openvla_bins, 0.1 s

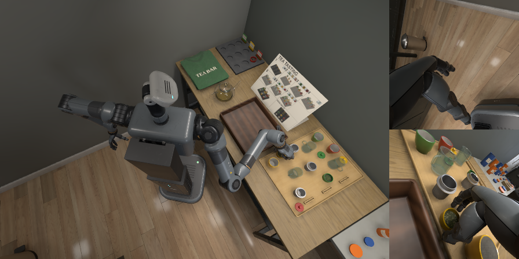R 547 151 1138, 3 43 90, 89 40 -22, 60, tips 16 7 123, 27 84 125, 6 83 125, -13 40 67. L -577 105 1426, 50 56 66, 85 -45 -27, 96, tips 17 13 122, 29 -106 123, 6 -107 125, -18 -107 121. Base. Camera 2000, -4 -41 -91

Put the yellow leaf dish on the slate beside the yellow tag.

128 128 128 128 128 128 111 127 129 128 128 126 128 128 127 128 128 128 128 128 128 128 128 128 128 255 128 128 128 128 128 128 128 128 128 128 128 128 128 128 128
